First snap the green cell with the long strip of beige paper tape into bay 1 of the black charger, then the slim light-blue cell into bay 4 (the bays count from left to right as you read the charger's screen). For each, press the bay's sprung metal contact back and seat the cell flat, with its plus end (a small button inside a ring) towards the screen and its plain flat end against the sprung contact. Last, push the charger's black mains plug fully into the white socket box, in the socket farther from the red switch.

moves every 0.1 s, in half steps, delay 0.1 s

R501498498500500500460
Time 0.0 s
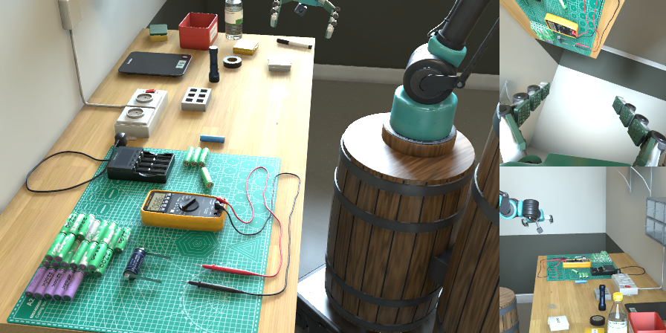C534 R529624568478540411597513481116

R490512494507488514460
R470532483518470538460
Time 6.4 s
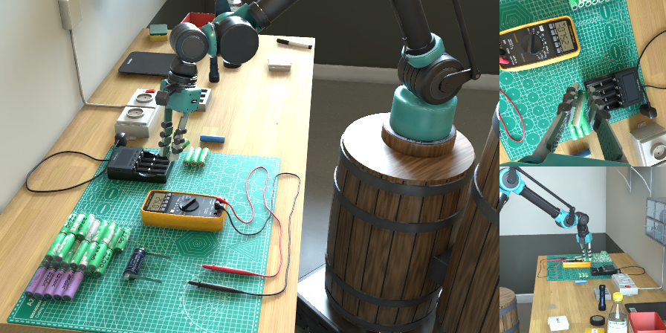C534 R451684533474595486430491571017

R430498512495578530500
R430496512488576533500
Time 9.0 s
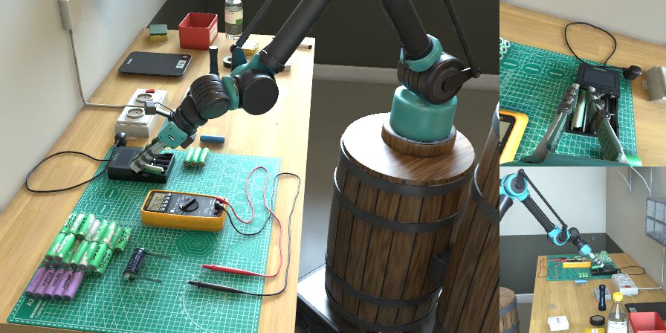C534 R435695536434575508512499599017

R512512500497500482500
R507508500498502489500
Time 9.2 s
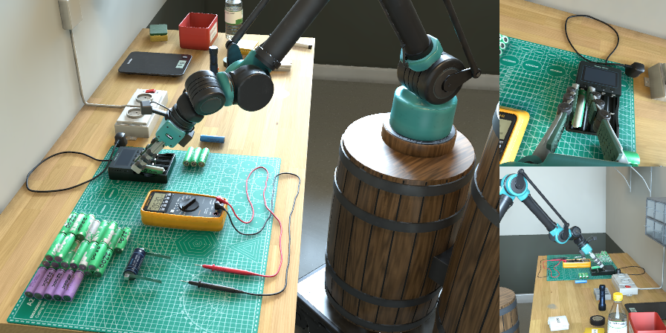C534 R436696536439579507512500599017

hold
R503506499500500496500
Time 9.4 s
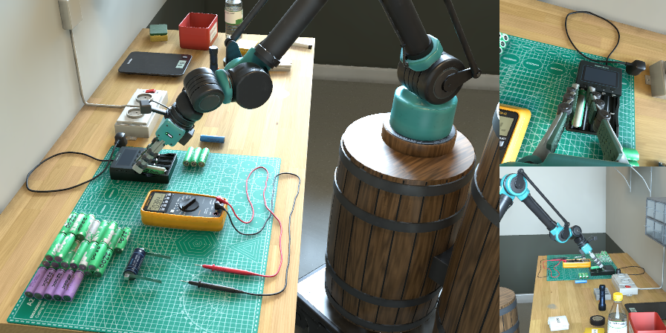C534 R437696536439579507512500599017

R503502499
hold
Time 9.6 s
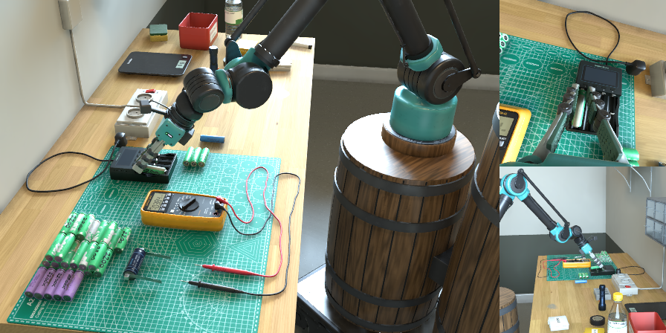C534 R437696536440579507512500599017

hold
R502496501500500500500
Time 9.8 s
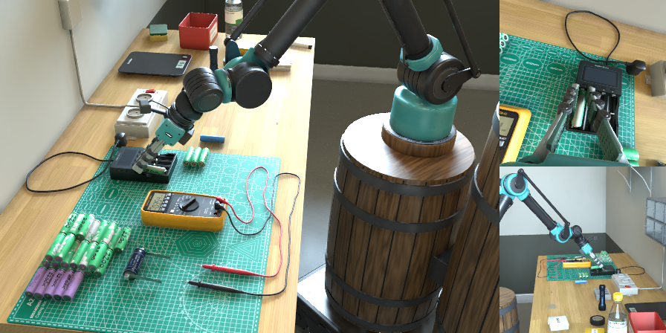C534 R437696536440580507512500599017

hold
hold
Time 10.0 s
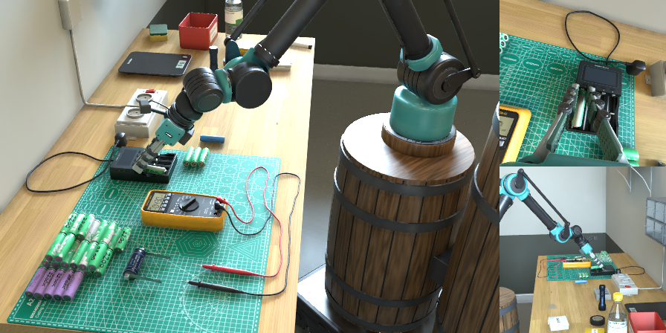C534 R437695536440579507512500599017

hold
R502496501500500500510
R502496501500500500509
